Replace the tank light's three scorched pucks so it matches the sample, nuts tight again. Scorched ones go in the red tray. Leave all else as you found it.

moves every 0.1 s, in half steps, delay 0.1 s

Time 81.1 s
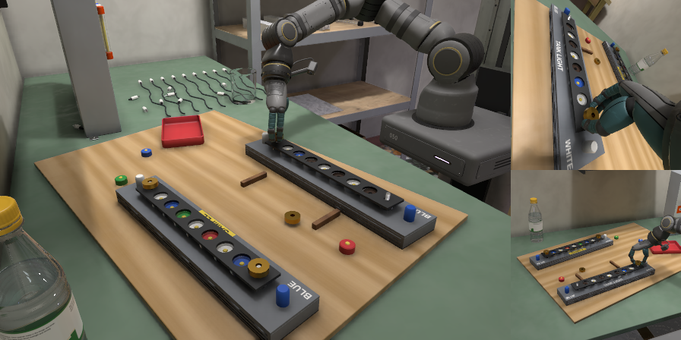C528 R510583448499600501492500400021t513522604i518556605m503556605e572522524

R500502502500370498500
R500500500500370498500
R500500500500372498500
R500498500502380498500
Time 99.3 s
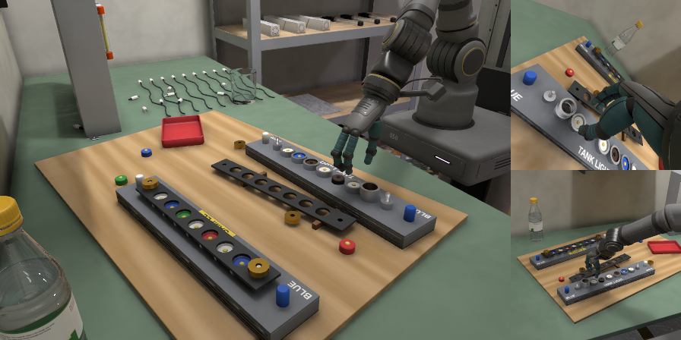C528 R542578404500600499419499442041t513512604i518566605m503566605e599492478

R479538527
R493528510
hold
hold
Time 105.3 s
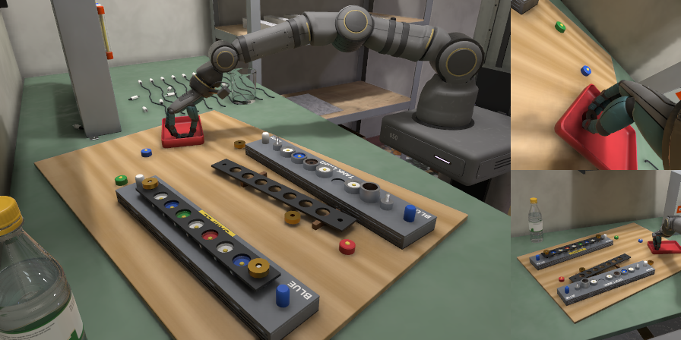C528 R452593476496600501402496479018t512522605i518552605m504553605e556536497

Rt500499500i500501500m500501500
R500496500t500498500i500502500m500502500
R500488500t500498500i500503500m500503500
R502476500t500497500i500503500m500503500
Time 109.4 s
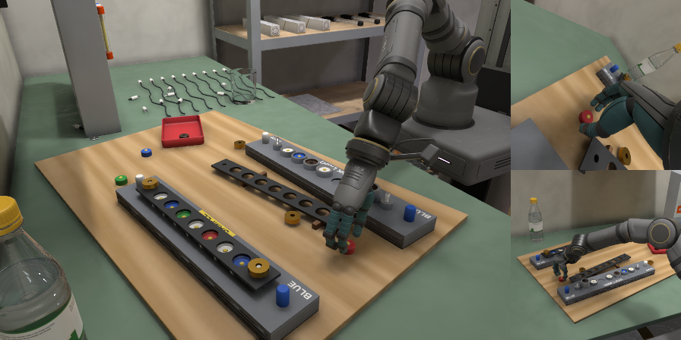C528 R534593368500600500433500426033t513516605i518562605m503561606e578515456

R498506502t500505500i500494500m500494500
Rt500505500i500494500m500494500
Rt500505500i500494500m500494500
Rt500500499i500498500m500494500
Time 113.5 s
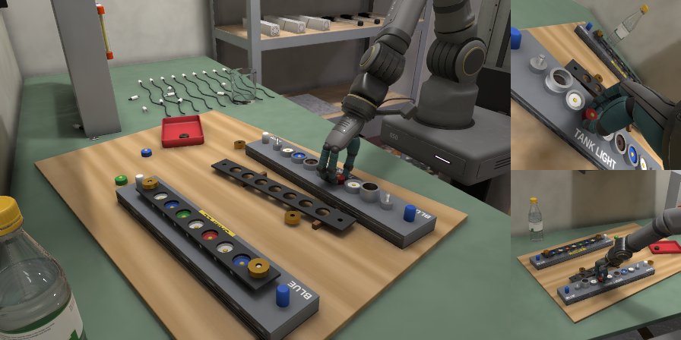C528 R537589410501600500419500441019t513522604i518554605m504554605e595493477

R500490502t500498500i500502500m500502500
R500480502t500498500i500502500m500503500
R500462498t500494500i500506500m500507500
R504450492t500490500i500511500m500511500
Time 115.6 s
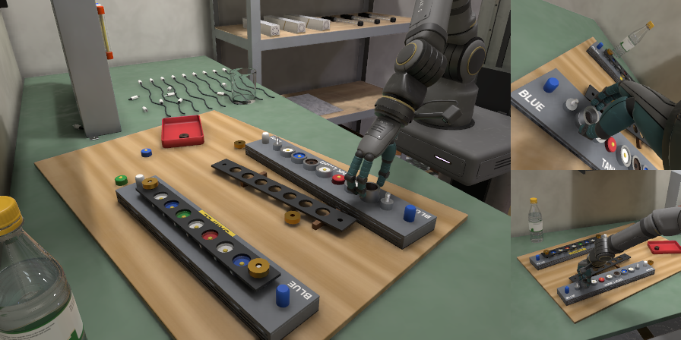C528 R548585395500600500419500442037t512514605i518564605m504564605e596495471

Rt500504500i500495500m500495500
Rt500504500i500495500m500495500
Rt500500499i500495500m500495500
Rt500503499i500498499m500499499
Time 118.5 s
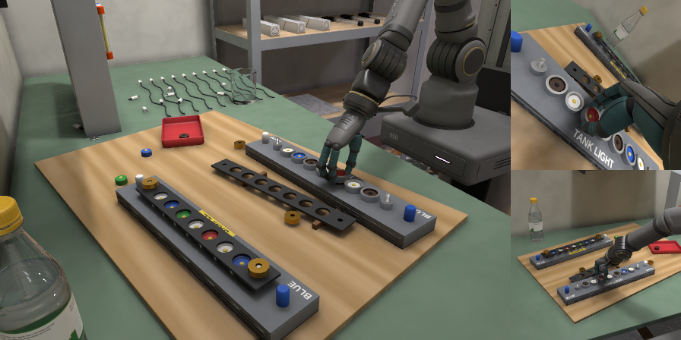C528 R538588410500600500419500442026t513519604i518557605m503558605e596493477

hold
hold
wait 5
Rt500507499i500496499m500498499
R498498500t500499500i500499500m500499500
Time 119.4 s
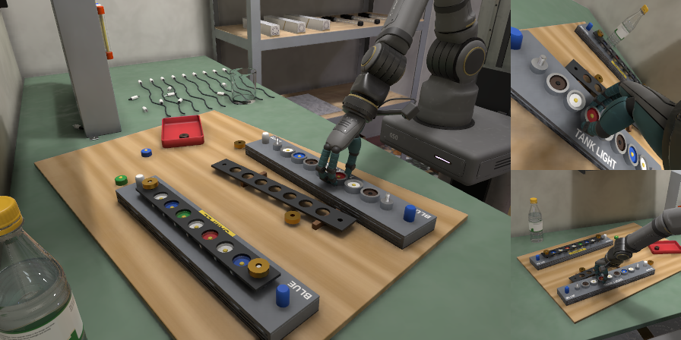C528 R538589410500600500419500441026t513519604i518557605m503558605e595493476

Ri500501500m500501500
R498496500t500499500i500502500m500502500
R500490502t500499500i500503500m500503500
R500478500t500498500i500503500m500503500
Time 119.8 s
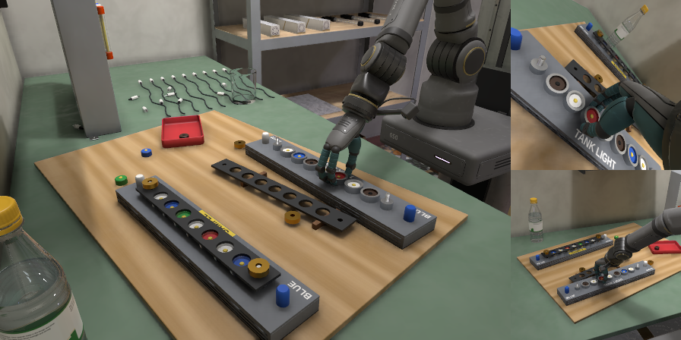C528 R537588410500600500419500441030t512516604i518558605m503559605e595493476

R502462496t500492500i500509500m500509500
R507448488t500492500i500511500m500510500
R520450471
R535460452i500504500e510498497
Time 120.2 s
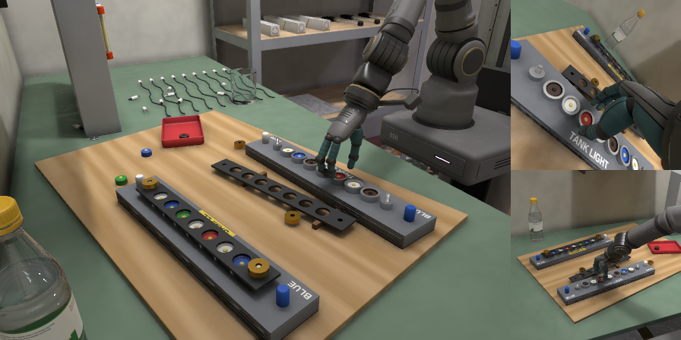C528 R538583409500600500419500442044t512511604i518567606m503567605e597492479

R546486435
R546508431
R535528448
R520536469
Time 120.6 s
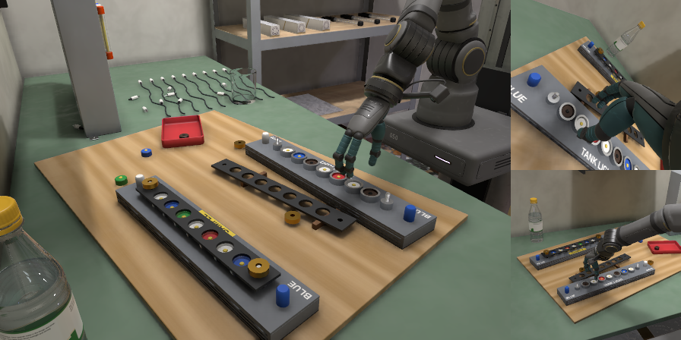C528 R545579399500600500419500442050t512508604i518571606m503571605e598492476

R509528489
hold
hold
hold
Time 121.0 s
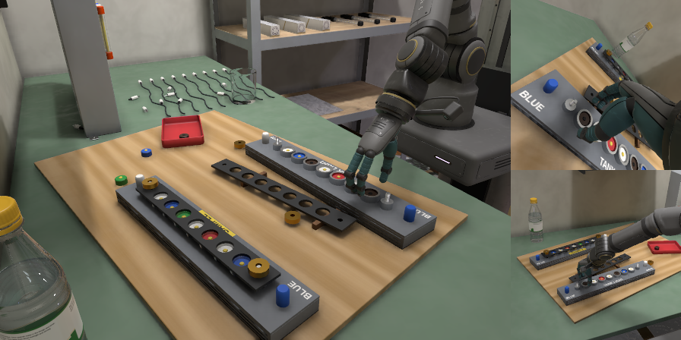C528 R548584395500600500419500441050t512508604i518571606m503571605e596494472

hold
R498508502t500506500i500495500m500495500
R498518502
R498526502500502500500m500495500
R498524502t500504500i500495500m500495500
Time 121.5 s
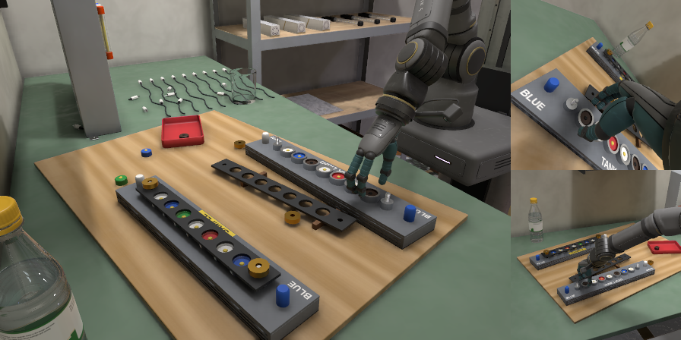C528 R548585395500600500419500442043t512512604i518567606m503567605e596494472

R500516500t500504500i500495500m500495500
Rt500504500i500494500m500495500
Rt500504500i500494500m500495500
Rt500504500i500494500m500495500
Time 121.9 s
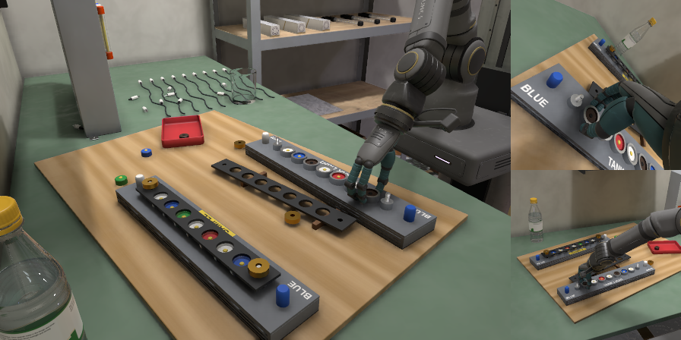C528 R548589395500600500418500442033t512516605i518562606m503562605e595495470

Rt500501500i500499500m500495500
Ri500498500m500499500
Rt501506499i500495499
R498498502t501512498i500491498m500498499
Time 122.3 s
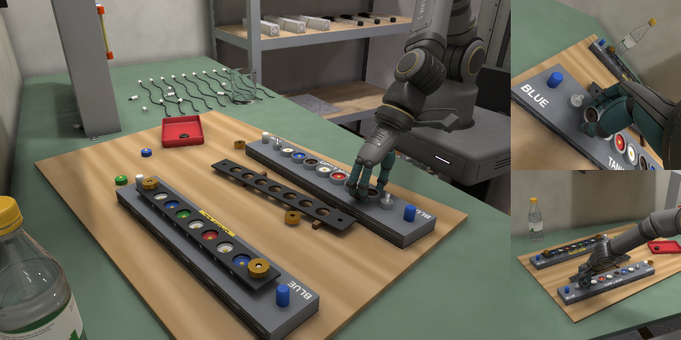C528 R548588395500600500418500442030t512516605i518559606m503558606e595495470

R498490502t501516496i499490497m500496498
R498482502t501514497
R496470504t501515497i499490498m501495499
R491466513
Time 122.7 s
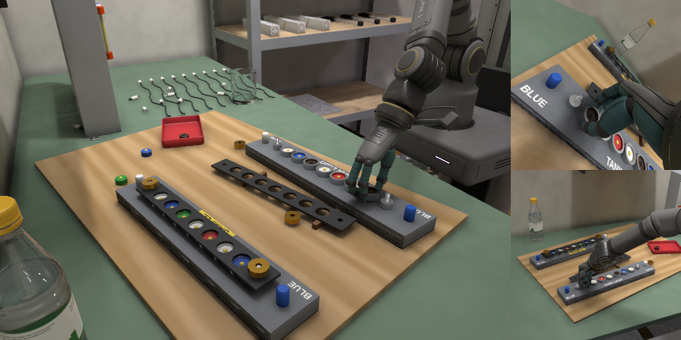C528 R548587395500600500418500442027t512519604i518557605m503558605e595495471

R474470536i500489497
R457480558
R446494571
R446506571
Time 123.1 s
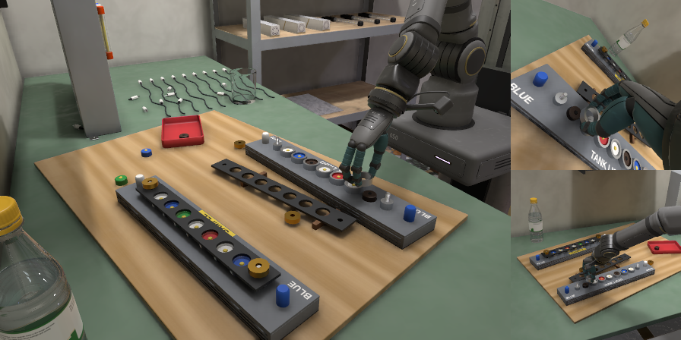C528 R544582400500600500418500442027t512518605i518557606m504558605e597493475

R461518550
R480524529
hold
R498508502
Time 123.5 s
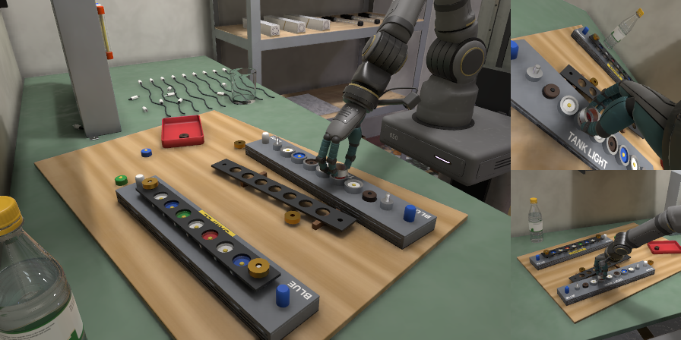C528 R537584410500600500418500442027t512518605i518557605m504558605e596493479

hold
hold
Rt503515496i499491497m500495498
Rt502511498i499493499m500496499
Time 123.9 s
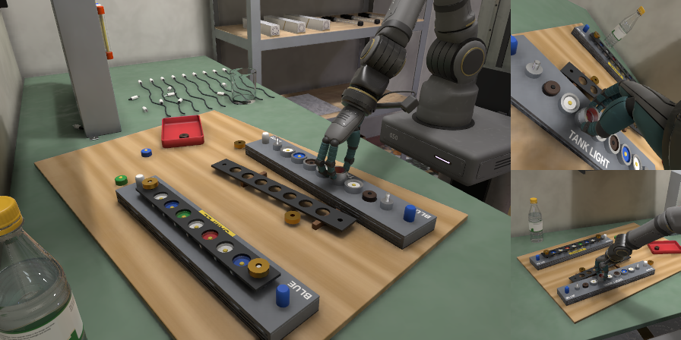C528 R537585410500600500418500442027t512518605i518557605m504558605e596493478

Rt501504500i500498500m500499500
R498498502t499499500i501500500m500501500
R498496502t499499500i500501500m500502500
Rt499498500i500502500m500502500
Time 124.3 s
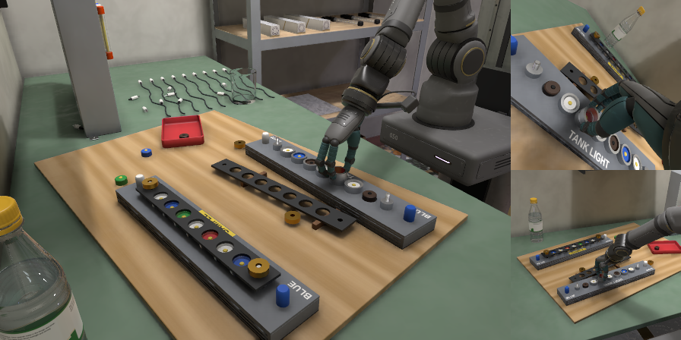C528 R537585410500600500418500442029t513517605i518558606m504558606e596493478

R500490500t500498500i500502500m500503500
R500480500t500495500i500507500m500506500
R504468496m500506500
R509460487t501498500
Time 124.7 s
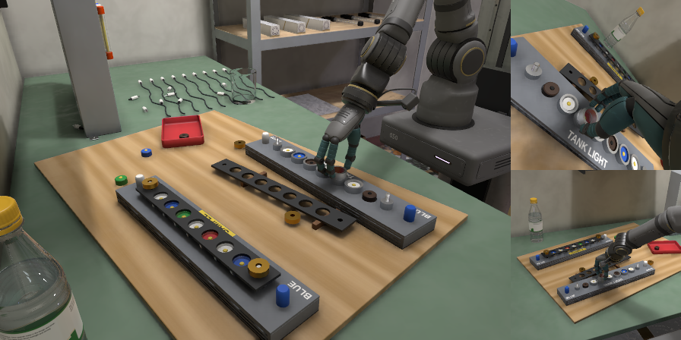C528 R537584410500600500418500442035t512514605i518561606m504562606e596492479

R526464464
R541476442
R550498429
R546518435
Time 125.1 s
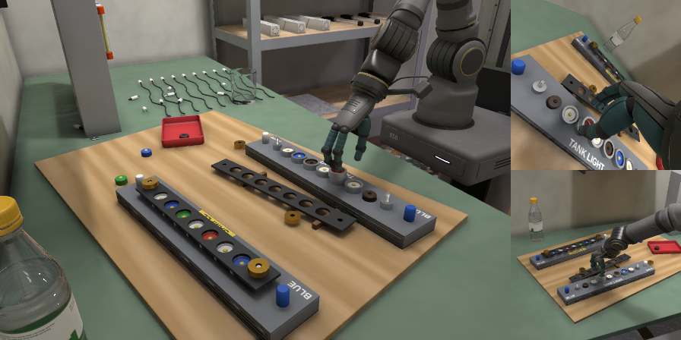C528 R541578405500600500418500442042t513512605i518566606m504566606e599492479

R534534456e482514471
R519538475
R507528490
hold
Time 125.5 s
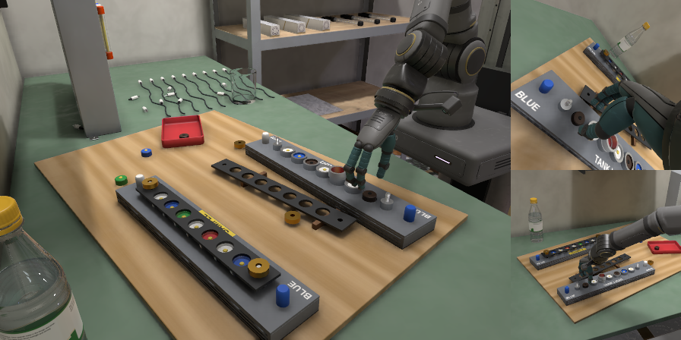C528 R548582396500600500418500442042t513512605i518566606m504566606e596494473

hold
hold
R498510502t500505500i499496500m500496500
R500520502498498500500t500507500i499493500m500494500
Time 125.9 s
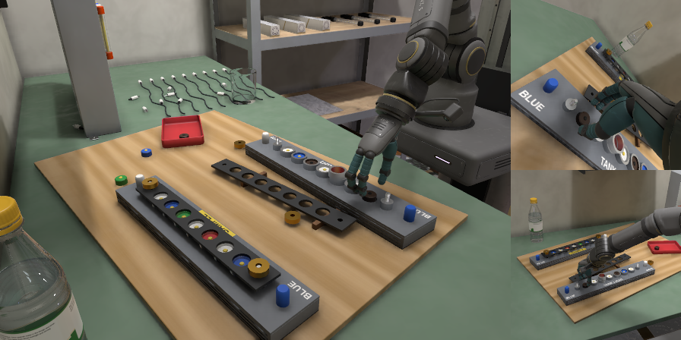C528 R548584395500600500418500442041t513512605i518566606m504566606e596494472

R500526502i500493499
R500524502t500506499i500492499m500494499
R498516502t500505500i500493500m500494500
Rt500505500i500495500m500494500
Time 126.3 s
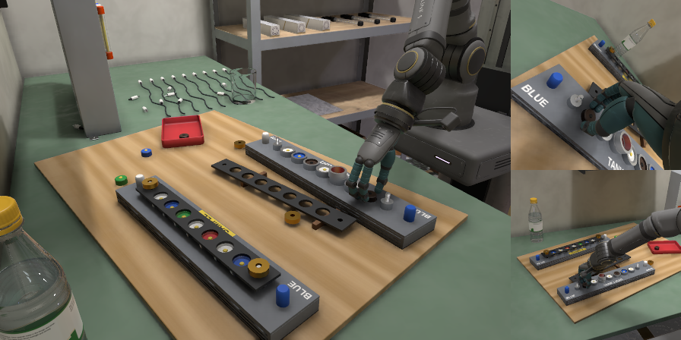C528 R548589395500600499419500441026t513520605i518557605m504559605e595495471

Ri500495500m500495500
Rt500506500i500499500m500494500
Rm500499500
Rt500505499i500496499m500499499
R498504502500500502500t500510497i500492498m500497498
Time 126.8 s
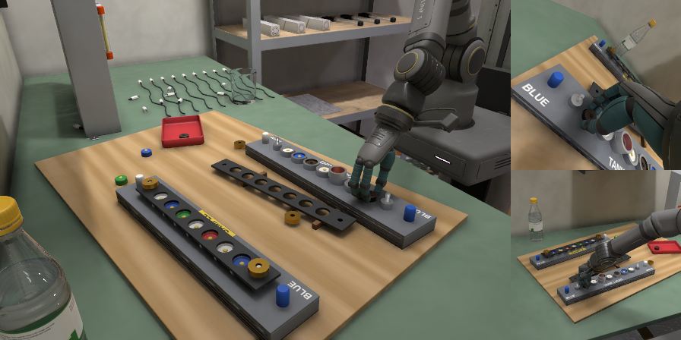C528 R548589395500600499419500441020t513521605i518554606m504554606e595495471

Rt501514496i499489497m500495498
Rt501515496m500495498
R498502502t501515496i499489497m500494498
R498494502
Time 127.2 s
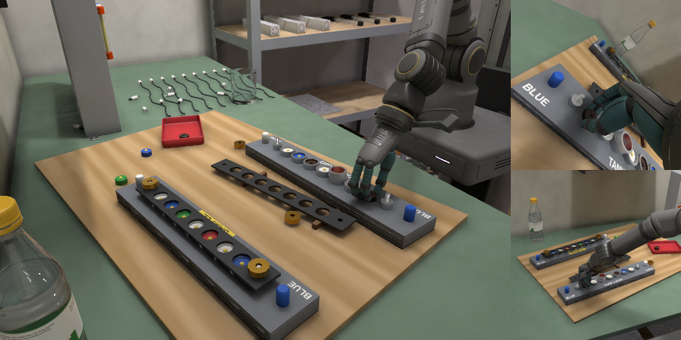C528 R548589395499600499419499441018t513523605i518553606m503553605e595495470

R496482502
R494460504
R487442511t501511497i500493497m500497499
R472442528500502500500
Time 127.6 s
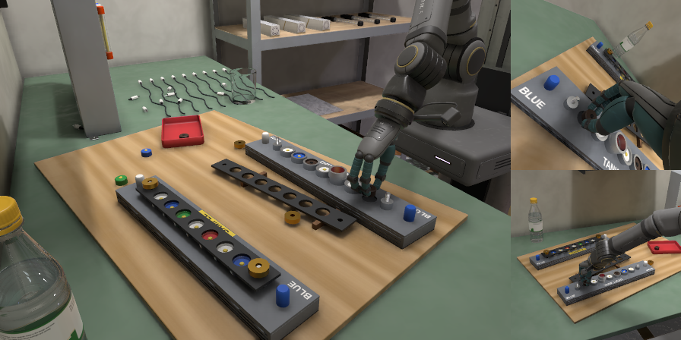C528 R548585395499600500419499441018t513522605i518552606m503553605e596495472

R449454547
R428474568500506500500i499493498
R414488579500508502500
R409496585500510502500
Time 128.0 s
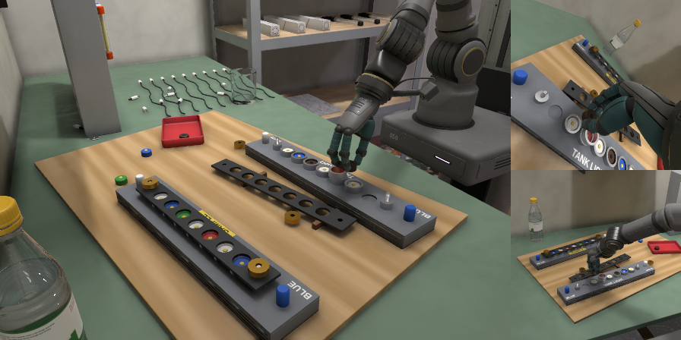C528 R538577404499600499418499443018t513522605i518553605m503553605e598492478

R407500587500510502500t501512497i499491498m501496499
R407500589500510502500t500511498i500492498
R407500587500512504500t500511497
R407500587500514504500t501512497m500496498e466512532
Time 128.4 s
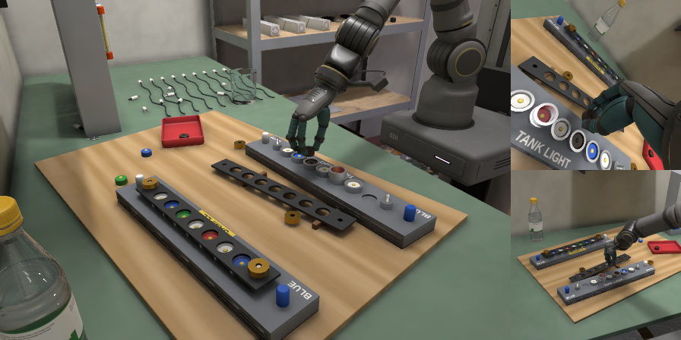C528 R522577420498600500414498448018t513522605i518552606m504553606e594493483

R407500587500514504500t501513496i499491497
R407500587500514502500t501512497i499492497
R409500587500514504500t501511497
R409500587500514504500i499493498
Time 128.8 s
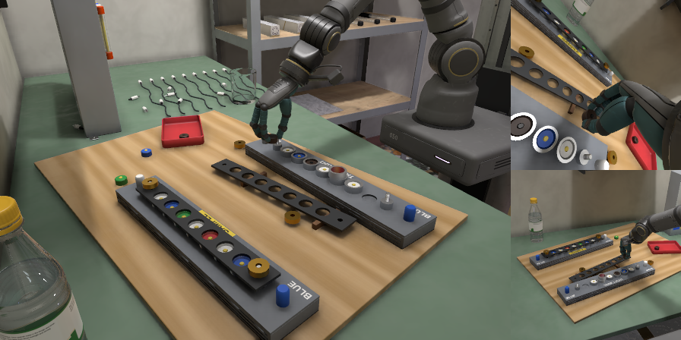C528 R505577436496600500410496456018t512522605i518552606m503553605e588495489

R409498587500514504500t501512497
R407498585500514504500
R407500585500514504500
R409500585500512504500
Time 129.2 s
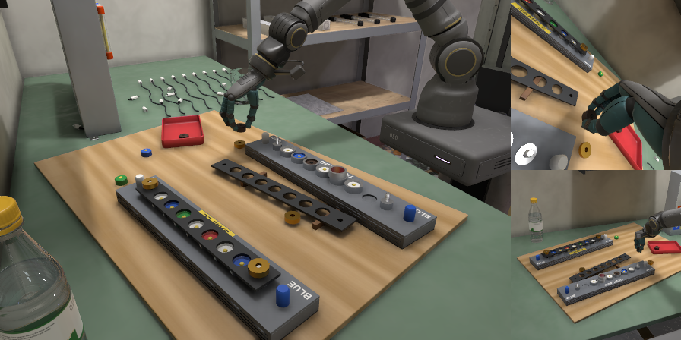C528 R488577451494600500407494464018t512522605i518552606m503553605e580500494

R409500587498512504500t502513497i500491497
R409498587498512504500t502515496i500490496m501495498
R407498585500512504500
R407498585500510502500
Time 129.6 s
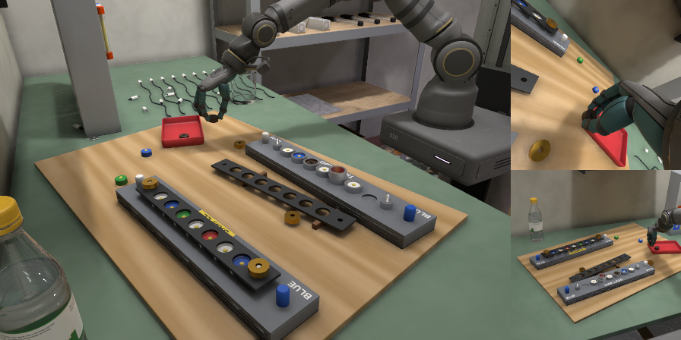C528 R471577467492600500404492472018t513522605i518552605m504553605e572508500

R409502583500508502500
R418512577500508502500
R429524564500506504500
R452538543
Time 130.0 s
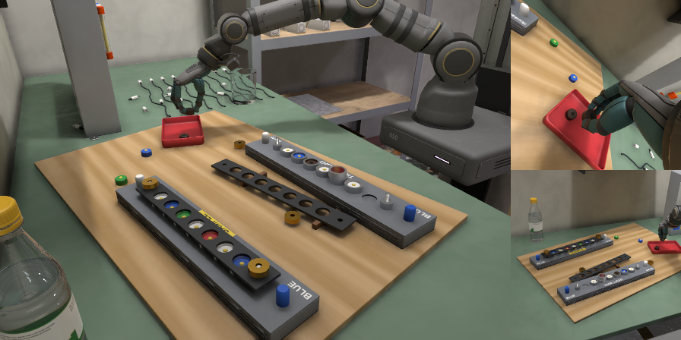C528 R455578482492600501403492477017t513522605i518552605m504553605e562523502

R473542526
R491530511
Rt502511497i499493498m500497499
R498502500
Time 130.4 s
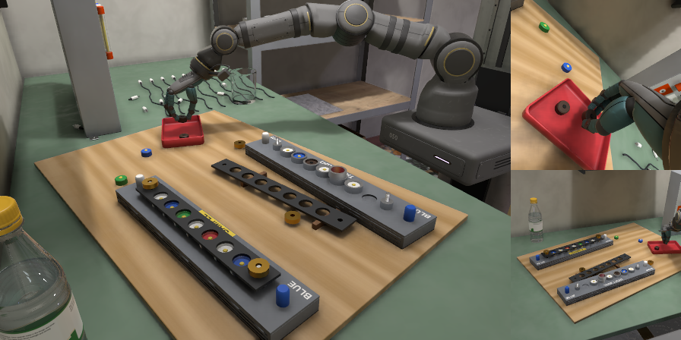C528 R450585486491600501403491477018t513522605i518552605m504553605e557533502

hold
hold
R502516498500500498500
R504534496500500496500
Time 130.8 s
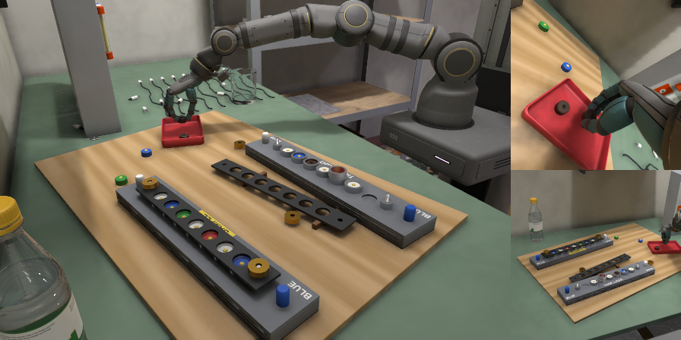C528 R450585486490600501403491477018t513522605i518552605m504553605e557534502

R504546496
R502542498500500496500
R500526500
R500512500
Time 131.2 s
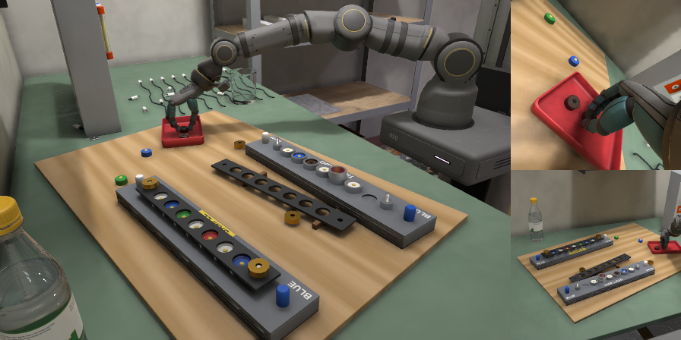C528 R451593486493600501403493477018t513522605i518552605m504553605e557536501

hold
hold
hold
hold
R502500498
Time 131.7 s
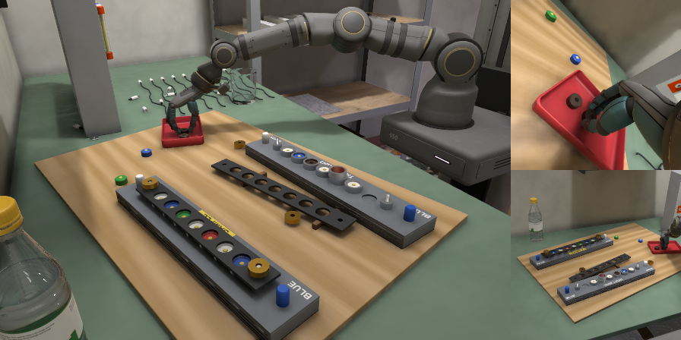C528 R451593486493600501403494477018t513522605i518552605m504553605e556537501

hold
hold
hold
R500498500t500508498i499494498
Rt500503500i500498500m500499500
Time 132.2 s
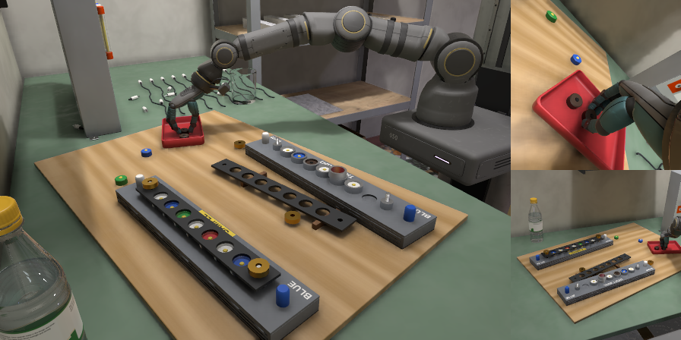C528 R451593485493600501403493477018t513522605i518552605m504553605e556537501

R500496500t500499500i500501500m500501500
R500496500t500499500i500501500m500502500
R500488500t500499500i500502500m500502500
R500480500t500498500i500503500m500503500
